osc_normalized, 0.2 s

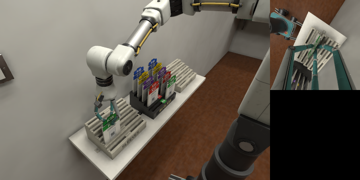R 453 153 169, 0 0 -100, 100 0 0, 8, tips 0 -13 200, 6 5 200, -9 6 200. Base. Camera 65 448 698, 51 -61 -60, -76 -65 0

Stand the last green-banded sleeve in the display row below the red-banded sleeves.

[0.000, 0.000, 0.000, 0.000, 0.000, 0.000, 1.00, 0.000, 0.024, -0.010, -0.015, -0.013, -0.010, 0.031, -0.018, -0.012, 0.000, 0.000, 0.000]
